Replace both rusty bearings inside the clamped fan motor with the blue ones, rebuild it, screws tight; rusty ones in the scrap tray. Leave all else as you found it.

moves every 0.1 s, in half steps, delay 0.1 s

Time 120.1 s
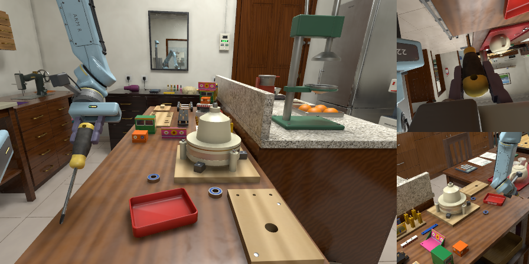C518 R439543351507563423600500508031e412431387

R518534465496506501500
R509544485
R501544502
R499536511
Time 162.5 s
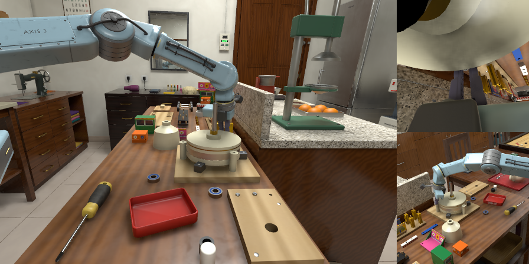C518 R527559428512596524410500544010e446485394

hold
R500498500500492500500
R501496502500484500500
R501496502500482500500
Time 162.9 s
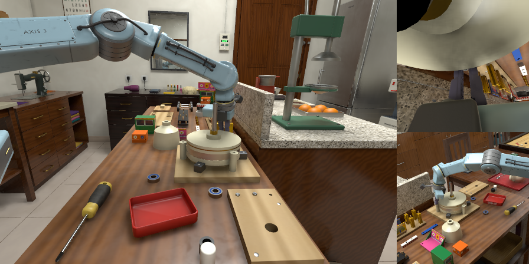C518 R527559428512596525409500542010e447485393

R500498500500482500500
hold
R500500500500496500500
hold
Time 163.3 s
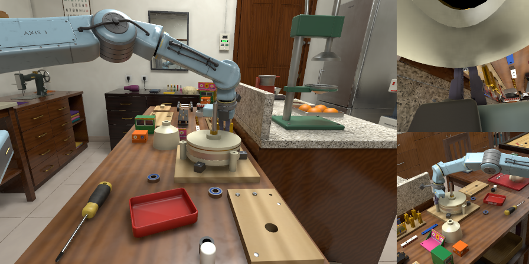C518 R527558428509596526405500532010e448486392

hold
R500490500
R502478496
R505460481500504500500
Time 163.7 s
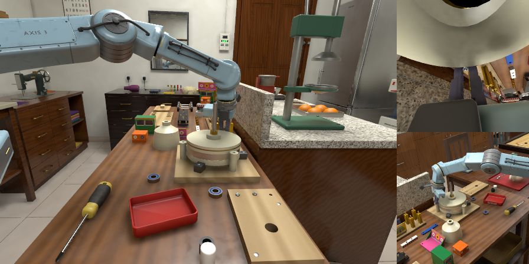C518 R527557428509596526405500531010e448486391

R513446459500508500500
R519438435500510500500
R526438415500514500500
R530446398500516500500
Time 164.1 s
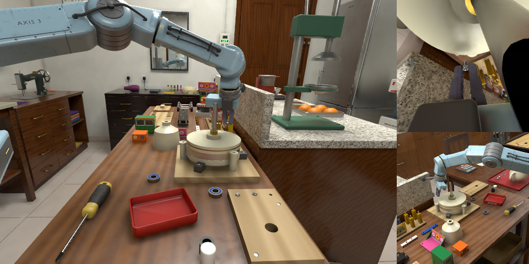C518 R530547420510596525406500535010e448477388

R532462394500518500500
R534484390500520500500
R534504390500522500500
R533522391500522500500
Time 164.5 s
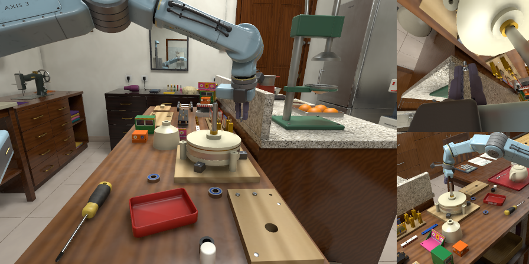C518 R537538397513596524412500548010e451469378

R532538394500520500500
R530552401500520500500
R528566405500520500500
R524574416500516500500
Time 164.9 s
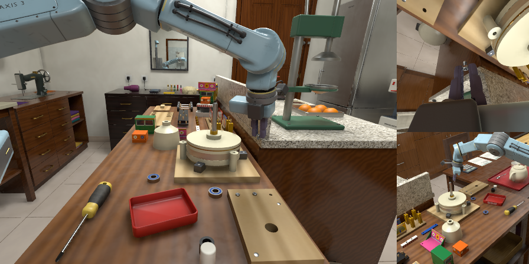C518 R544548372517596522422500563010e459475366

R520576427500514500500
R517570442500510500500
R511558463500506500500
R505544481499504498500
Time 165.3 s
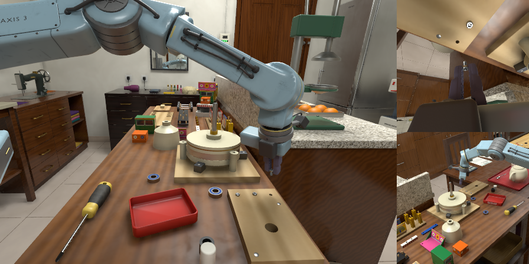C518 R549563357519596520428500569010e464486358

R502530496
R500516500
hold
hold
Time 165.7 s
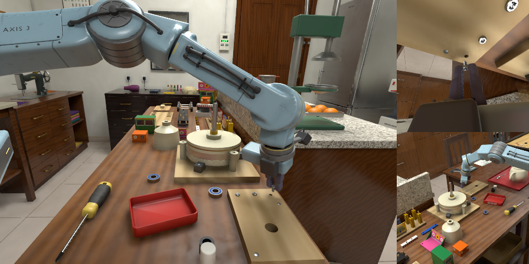C518 R549569356520596519429500570010e464488358

hold
R498506504
R496510508
R498512507
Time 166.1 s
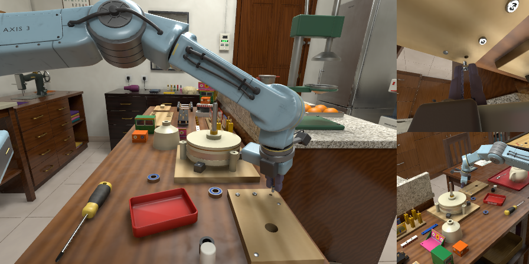C518 R549570356520596519429500570010e464489358

R498512501
hold
hold
R500500500
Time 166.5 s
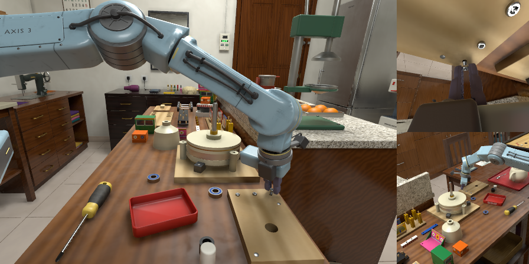C518 R548571357520596519429500570010e464489358

hold
hold
R500504500
R500508500
R500508500
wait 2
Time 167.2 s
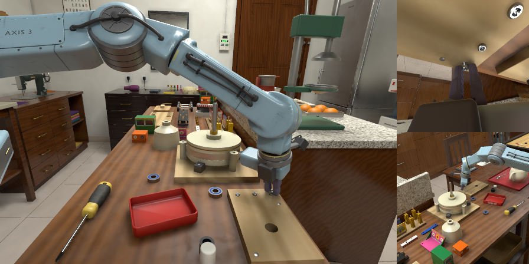C518 R548573357520596519429500570010e465490358

R500500500500500500509
hold
hold
hold
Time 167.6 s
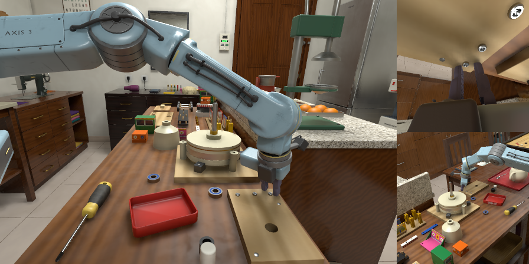C518 R548573357520596519429500570019e465490358

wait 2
R502496499
R503494497
R503484497
R501472502500498500508
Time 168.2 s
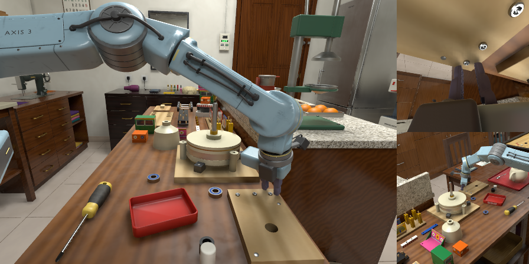C518 R549572356520596519429500570019e465490358

R491460515502494499500
R481452531505486496521
R469440551508476494500
R458434565511466491521e469420525
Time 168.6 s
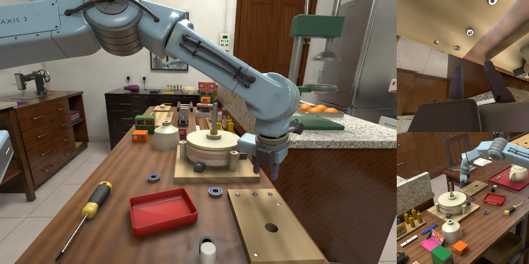C518 R546562361520595523424500565039e463483360

R451434579515458490500
R449440583516456492514
R446446585518454493500
R443454588519456495500
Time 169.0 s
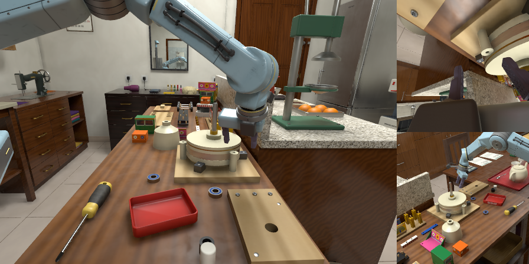C518 R534547380516590541406500534061e454463363

R446466585517462496500
R451478579514468499500
R461492566510476500500
R474504550506486501500
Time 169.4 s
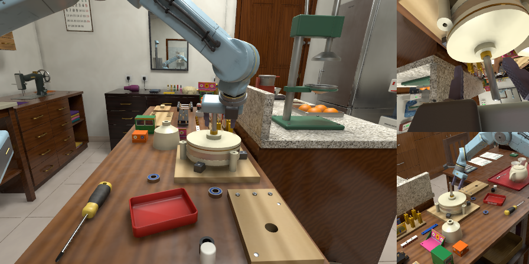C518 R524542395507585552401500513061e451457364

R485514533503494500500
R496522521
R502516509
hold
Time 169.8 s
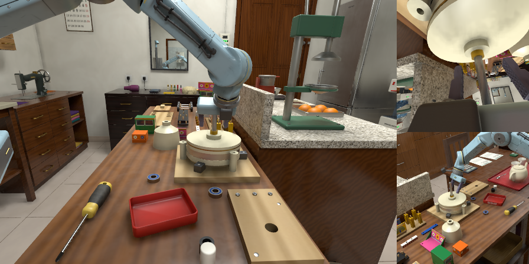C518 R522545402505584554400500508061e451458367

hold
hold
R500524510
R500542518
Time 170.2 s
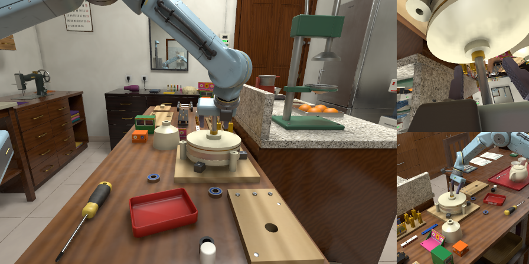C518 R522547403505584554400500508061e451460367

R501546523
R500530518500500500491
R496516511
R495506504
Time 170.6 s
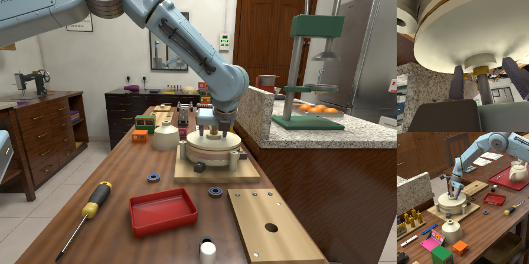C518 R522554406504584554400500508058e453465369

R497500500
hold
R500500500500500500460
R500500500500500500460
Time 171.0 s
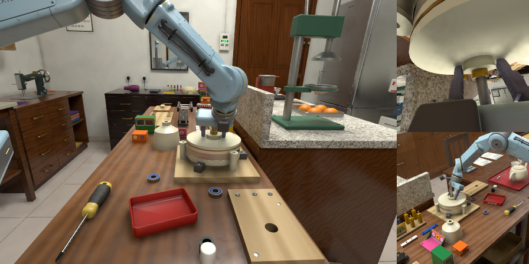C518 R521555407504584554400500508048e453465370

R500498500500500500460
R500498500500500500490
R500498500500500500490
R500498500500500500490
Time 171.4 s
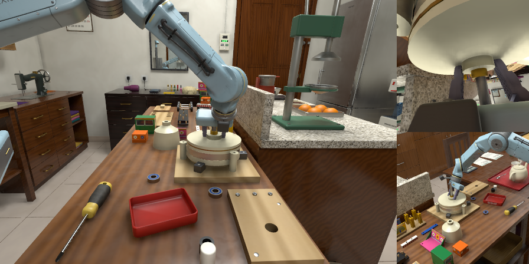C518 R521555407504584554400500508047e453465370

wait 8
R500482500
R500470500
R500476500
hold
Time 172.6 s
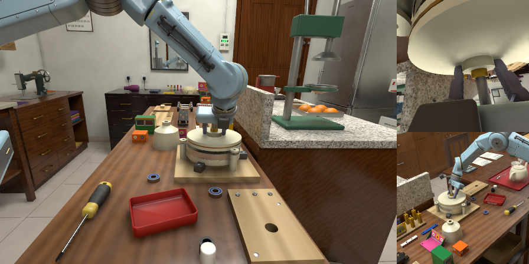C518 R521551407505584554400500508047e452463370

R499496498
R499496498
R500494500
R500476500
